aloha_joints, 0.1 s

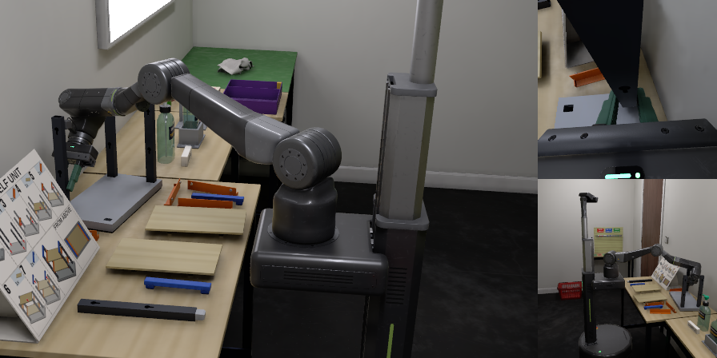R joints 30 83 18 42 95 -112, 721 -265 885, 13 69 -71, 98 -18 0, 26. Torso joints 525. Base. Camera 37 1530 1669, 7 -92 -37, -100 -8 3
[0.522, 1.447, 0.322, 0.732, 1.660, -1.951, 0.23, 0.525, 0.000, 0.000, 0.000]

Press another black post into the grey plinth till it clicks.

[0.518, 1.472, 0.310, 0.725, 1.650, -1.953, 0.00, 0.525, 0.000, 0.000, 0.000]
